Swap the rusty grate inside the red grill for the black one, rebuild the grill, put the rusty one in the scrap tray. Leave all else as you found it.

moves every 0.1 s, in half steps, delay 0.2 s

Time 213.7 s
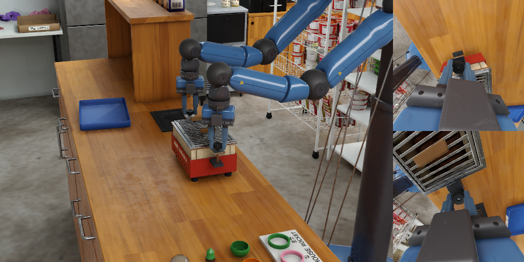C524 R493676694500600500401500484027e562630734 L516676624500600500400500506028e591633646

R502496501502380501500 L503496499500382500500
R502496501502380501500 L503496499500382500500
R503494499500382500500 L503494499499380502500
R503494499500390500500 L504492500500388500500
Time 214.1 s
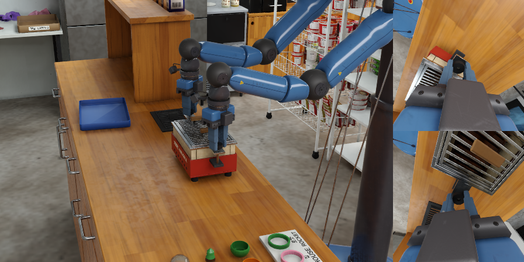C524 R493676694500600500451500413027e562630734 L516676624500600500433500426028e591632646

R502494501500432500500 L504492500500432500500
R503496502500476500500 L503492499499476502500
hold
hold
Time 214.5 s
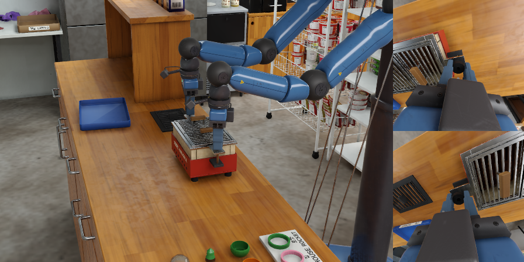C524 R493675694500600500513500401027e562629733 L516675623500600500491500400028e591633646

R502486501500500500500 L503484499
R502470501 L504470500498504499500
R506460506499508502500 L509460501499516502500
R512462512497518505500 L513462501496530507500
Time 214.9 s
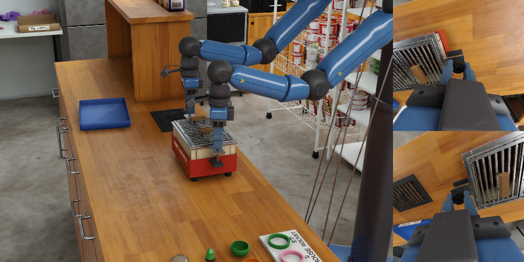C524 R493673694500600500513500401027e562629733 L516673623499600500491500400028e591633646

R521476527495522509500 L528476500491540515500
R529492541493526512500 L542492499488546523500
R534510548491530511500 L552506498483556525500
R536526549492534509500 L554520499480564523500
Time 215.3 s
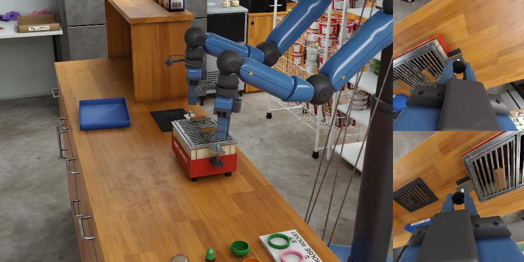C524 R496667698495600497500497400027e565633736 L520667623490599496468493406028e595637647

R529548541495536501500 L547544500482568508500
R520568528499536495500 L537566501486568492500
R516586521501538491500 L530586501489574479500
R514596520502540489500 L526598499492580474500
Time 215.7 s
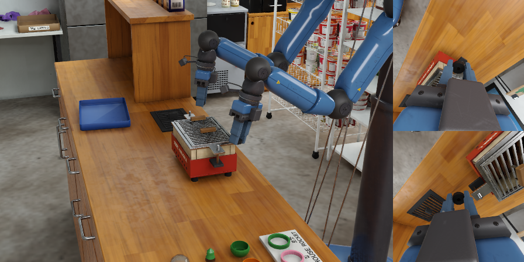C524 R504674708489599494475492404027e575645744 L531674623476597492429477433028e612651651

R516596521502542489500 L528598500496582475500
R518592520503540490500 L530594504500580477500
R519580518502534492500 L527582505500570481500
R514566515503528495500 L522566502502558485500
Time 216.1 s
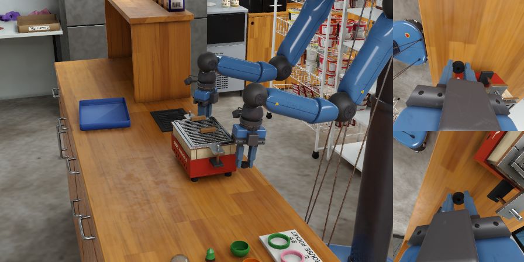C524 R507695712496600498446496416027e580650747 L537695623491600498401491486028e616653651

R507544509502516497500 L513546501502534492500
R502526504 L504528500501512498500
R500512500
R500502500500500500500
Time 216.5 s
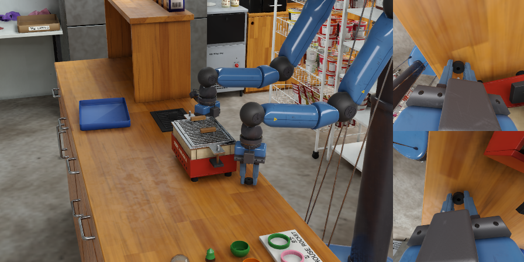C524 R509708715500600500432500426027e582651749 L541708624500600500402500521028e616653651

hold
hold
L498500499
R500502500500500500525 L498500499500500500524
L500500500
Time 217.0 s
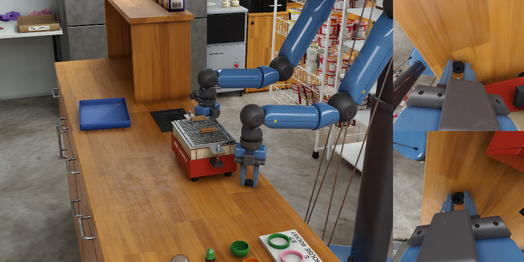C524 R509709715500600500432500426027e582651749 L541709624500600500402500521028e616653651

hold
hold
hold
hold
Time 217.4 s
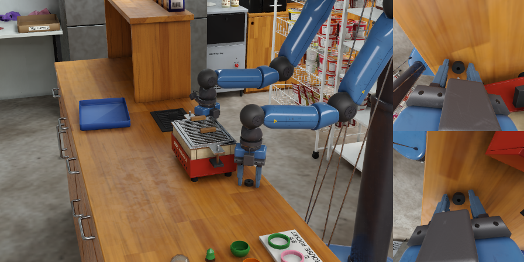C524 R509709715500600500432500426052e582651749 L541709624500600500402500521051e616653651

R500496500 L500496500
R500490500 L500478500
R500484500 L499458502500504500500
R500474500 L494458499499520502500
R501466498 L488464497499538502500
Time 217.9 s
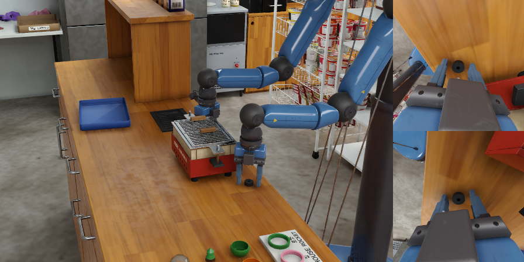C524 R509708715500600500432500426052e582651749 L541706624500600500402500522052e616653651

R497460493497506505500 L479460497498558503500
R492454490495510509500 L474454496495574504500
R489442487494514510500 L471450494495582504500
R486430485492518514500 L471448494495586504500
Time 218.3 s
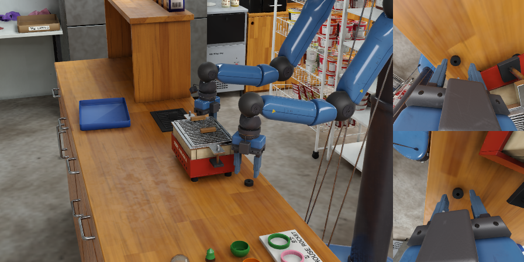C524 R509701714498600499431498428052e582651749 L538698623498600500412498547052e614652651

R483424481489520514500 L471446494492586505500
R483424481489520514500 L471448494491586504500
R483424481489520514500 L471448494492586502500
R483428481487520513500 L471448494492586502500
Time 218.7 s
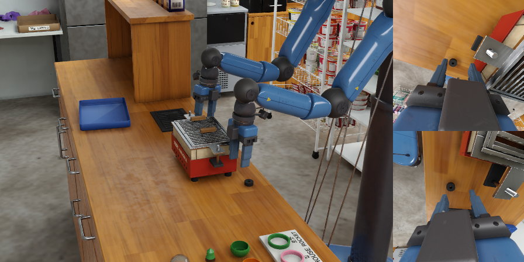C524 R506687711488599494423487437052e582651748 L532687622493600498457499590052e609648649

R483436478490518508500 L471450494489586503500
R482446475495518501500 L471450494489586503500
R477462468501518491500 L470450496488584500500
R474478461507516481500 L470456499489580498500
